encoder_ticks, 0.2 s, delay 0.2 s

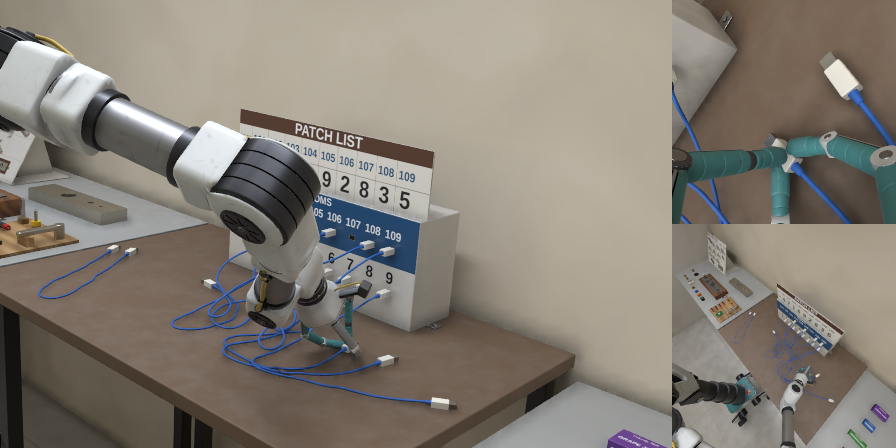R joints 59 73 -106 110 -4 -27 -92, 582 -329 14, 69 16 -71, -69 -16 -71, 5, tips 0 -4 194, 11 3 198, -11 3 197. Torso joints 452. Base. Camera -512 -1253 646, 72 64 -28, 68 -73 7
2715,2882,842,3298,2001,1737,1006,5,0,-4,194,11,3,198,-11,3,197,452,0,0,2048

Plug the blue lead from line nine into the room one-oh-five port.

2750,2899,830,3337,2049,1716,970,22,0,9,190,-20,-9,183,20,-9,184,452,0,0,2048
